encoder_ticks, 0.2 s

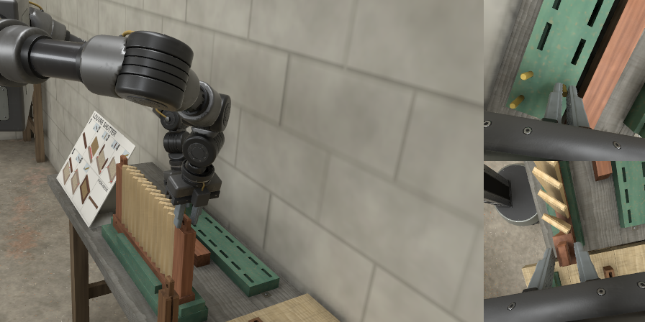R joints 99 48 -122 109 -53 8 -135, 464 -297 267, -6 25 -97, 97 23 0, 30. L joints 68 20 -108 66 -44 -4 -111, 575 159 73, 10 -23 -97, -91 -41 0, 8. Torso joints 918. Base. Camera 214 -1238 790, 34 87 -35, 94 -33 10
3171,2599,657,3289,1442,2139,517,30,2819,2277,815,2795,1545,2005,784,8,918,0,0,2048

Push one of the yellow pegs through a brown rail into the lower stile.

3205,2609,671,3313,1417,2159,539,30,2847,2302,830,2854,1521,1999,808,0,918,0,0,2048
